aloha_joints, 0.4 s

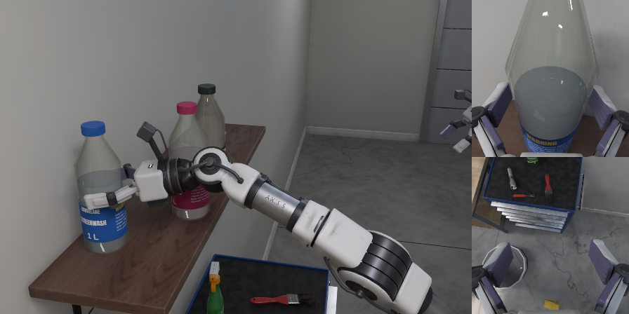R joints 167 10 77 25 -69 114, 584 -220 1557, 37 52 -77, 83 -56 3, 96. L joints 157 39 38 -81 -38 -139, 571 831 1686, 53 83 -18, 84 -54 0, 96. Torso joints 835. Camera -228 1028 2068, 79 -49 -38, -53 -85 0
[2.733, 0.675, 0.658, -1.410, -0.670, -2.421, 1.00, 2.907, 0.183, 1.339, 0.429, -1.204, 1.996, 1.00, 0.835]

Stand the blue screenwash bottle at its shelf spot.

[2.732, 0.677, 0.654, -1.404, -0.671, -2.427, 0.68, 2.907, 0.181, 1.338, 0.430, -1.204, 1.996, 1.00, 0.835]
